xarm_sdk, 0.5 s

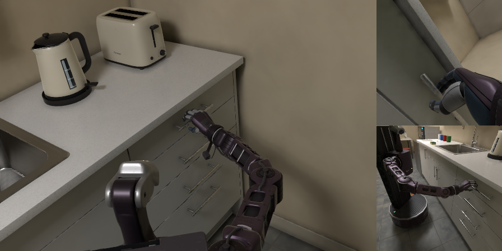R 753 -144 802, 76 47 -46, 33 33 88, 26, tips 13 21 104, 18 59 105, 3 59 105, -10 59 102, -23 61 92. Camera -481 -105 1597, 84 -3 -54, -11 -99 -12
arm.set_servo_cartesian([753.1, -143.5, 801.7, 117.3, 5.6, 124.7])
arm.set_gripper_position(271)
arm.move_thumb(12.7, 20.9, 104.5)
arm.move_index(17.6, 59.3, 105.2)
arm.move_middle(3.4, 59.2, 105.2)
arm.move_ring(-10.4, 59.1, 102.4)
arm.move_little(-23.3, 60.7, 91.7)

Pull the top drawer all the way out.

arm.set_servo_cartesian([758.6, -138.6, 796.8, 117.4, 5.6, 124.6])
arm.set_gripper_position(111)
arm.move_thumb(12.8, 28.1, 104.5)
arm.move_index(17.6, 49.7, 105.3)
arm.move_middle(3.4, 49.9, 105.2)
arm.move_ring(-10.4, 48.5, 102.4)
arm.move_little(-23.5, 51.2, 91.8)
